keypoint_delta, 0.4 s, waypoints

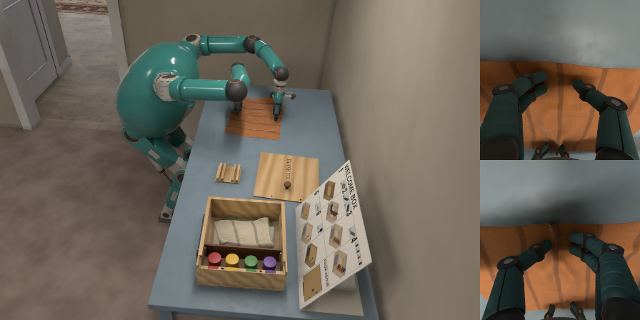R 27 1074 1716, 2 100 1, 15 -1 99, 25, tips 0 -21 144, 12 22 145, -12 21 145. L 226 1073 1682, -1 100 1, -14 1 -99, 40, tips 0 29 145, 12 -28 146, -12 -28 146. Base. Camera 1090, 2 63 77, 100 -4 0

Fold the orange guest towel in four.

R500503500499500487502500509t500493502i500505502m500505501 L501504500502499530494499473t500484496i500513497m500513497 B500500500
